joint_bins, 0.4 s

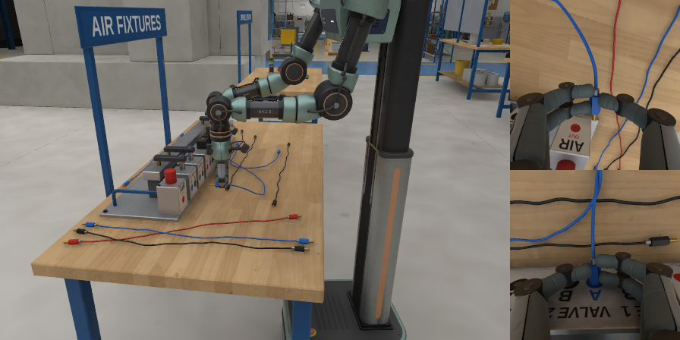R joints 19 -2 55 -2 -76 -80, 491 -219 33, -2 0 -100, 16 99 0, 4, tips 0 -12 129, 12 8 131, -12 11 130. L joints 7 -5 83 -5 -90 -86, 453 205 98, 1 0 -100, -5 100 0, 4, tips 0 12 130, 12 -9 131, -12 -11 131. Torso joints 932. Base. Camera 373 1315 584, -2 -93 -37, -100 2 -1

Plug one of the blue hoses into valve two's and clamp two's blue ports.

115 127 147 127 122 128 0 128 128 128 128 128 128 128 128 128 127 128 130 128 128 128 0 128 128 128 128 128 128 128 128 128 128 128 128 128
